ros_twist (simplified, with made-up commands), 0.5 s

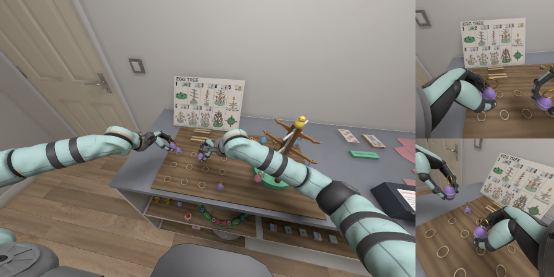R 454 102 134, -19 47 -86, 96 28 -6, 22, tips 12 21 104, 20 56 105, 5 56 105. L 464 229 164, 13 -63 -77, -95 -30 8, 22, tips 13 -21 105, 20 -55 106, 5 -56 105. Base. Head 10 41. Camera 113 16 583, 70 13 -70, 17 -99 -1

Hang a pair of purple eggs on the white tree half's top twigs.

right_twist: {linear: {x: 0.115, y: -0.157, z: 0.135}, angular: {x: -0.03, y: 0.09, z: -0.29}}
right_gripper: {position: 0.007}
right_thumb: {thumb_x: 0.000, thumb_y: 0.000, thumb_z: 0.000}
right_index: {index_x: 0.000, index_y: 0.000, index_z: 0.000}
right_middle: {middle_x: 0.000, middle_y: 0.000, middle_z: 0.000}
left_twist: {linear: {x: -0.033, y: -0.172, z: 0.143}, angular: {x: 0.05, y: 0.05, z: -0.46}}
left_gripper: {position: 0.008}
left_thumb: {thumb_x: 0.000, thumb_y: 0.000, thumb_z: 0.000}
left_index: {index_x: 0.000, index_y: 0.000, index_z: 0.000}
left_middle: {middle_x: 0.000, middle_y: 0.000, middle_z: 0.000}
cmd_vel: {linear: {x: 0.000, y: 0.000}, angular: {z: 0.000}}
head: {pan: 0.00, tilt: 0.00}
